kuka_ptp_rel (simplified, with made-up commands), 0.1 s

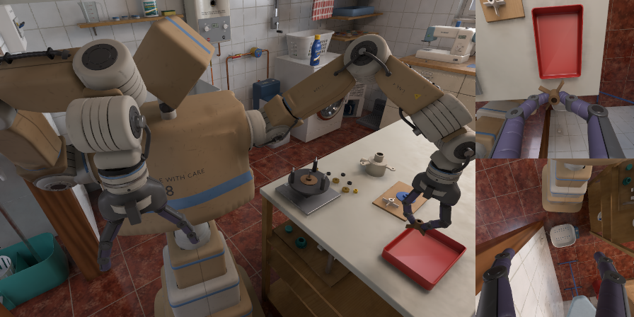R joints 148 0 -108 82 -84 58 76, 337 -83 335, 0 0 -100, 0 100 0, 126, tips 0 -74 146, 0 74 147. L joints -26 141 -3 89 -48 44 -48, 366 541 181, 0 0 -100, 97 23 0, 9, tips 0 13 144, 0 -13 145. Torso joints 466. Base. Camera 664 -22 702, -80 25 -55, 33 94 -5

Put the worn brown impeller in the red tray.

R: PTP_REL {A1 0.00, A2 -0.07, A3 -0.04, A4 -0.08, A5 0.00, A6 0.03, A7 -0.04}
L: PTP_REL {A1 -2.70, A2 -1.51, A3 2.15, A4 -2.96, A5 -1.84, A6 -0.50, A7 -2.22}
L: GRIP(0.0)
